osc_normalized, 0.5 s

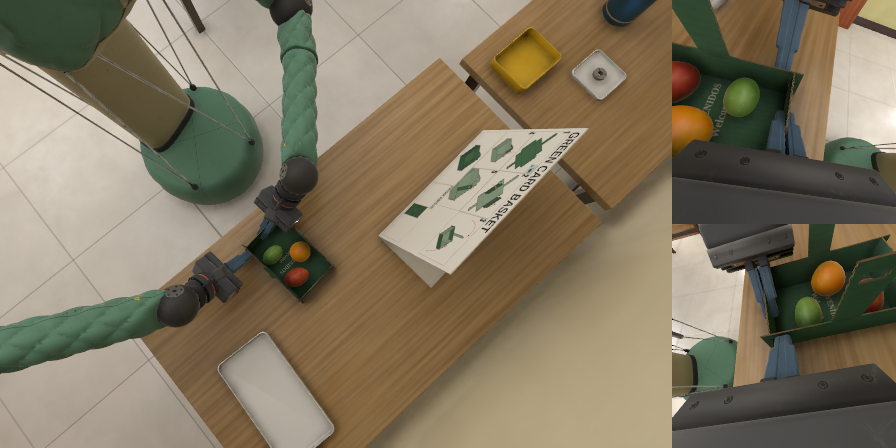R 621 -300 824, 18 72 -67, 97 -23 0, 0. L 622 -225 803, -17 -72 -67, -97 23 0, 1. Camera 847 -243 1759, -7 14 -99, 87 50 0

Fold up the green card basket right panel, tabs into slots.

[-0.036, -0.152, 0.001, 0.000, 0.000, 0.000, 1.00, 0.000, 0.001, 0.000, 0.000, 0.000, 0.000, 1.00]
